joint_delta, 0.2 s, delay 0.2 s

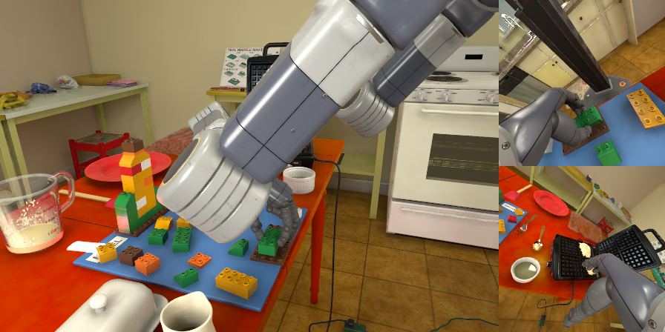R joints -19 42 67 119 -12 -111 -57, 418 -344 240, 0 0 -100, 100 0 0, 96, tips 15 -12 123, 21 106 124, 4 106 125, -13 107 122, -28 104 102. L joints 35 43 -85 79 76 -102 -115, 334 104 49, 0 0 -100, 94 34 0, 25, tips 15 -28 124, 24 -68 125, 7 -68 125, -10 -42 56, -22 -42 51. Torso joints 626. Base. Camera -2 584 414, 58 -73 -35, -79 -62 -2

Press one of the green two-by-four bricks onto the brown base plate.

L495496499485495509490486t505458480i497520492m499522490r500500500l500500500
